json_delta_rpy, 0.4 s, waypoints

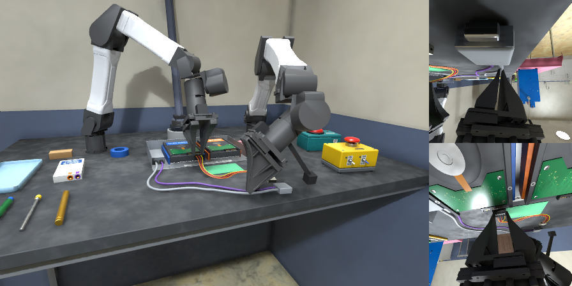R 287 -11 40, 44 0 -90, -2 100 -1, 23. L 514 43 21, -6 -74 -67, 96 -23 17, 4. Camera 933 -200 254, -90 34 -27, 34 94 2

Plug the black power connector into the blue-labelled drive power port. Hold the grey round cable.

{"right": {"position": {"x": -1.6, "y": -0.1, "z": -0.4}, "rotation": {"roll": 0.3, "pitch": -0.3, "yaw": -0.4}, "grip": 0.17}, "left": {"position": {"x": -0.1, "y": 0.1, "z": -0.2}, "grip": 0.01}}
